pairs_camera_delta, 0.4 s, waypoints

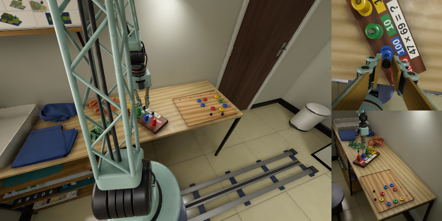R -149 -34 831, 0 72 69, 95 -21 21, 23. Base. Head -108 44. Camera 727, 0 -72 -69

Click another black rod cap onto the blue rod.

position x=+1 y=-3 z=-5 grip=+5 | base forward=+0 left=+0 turn_left=+0.0
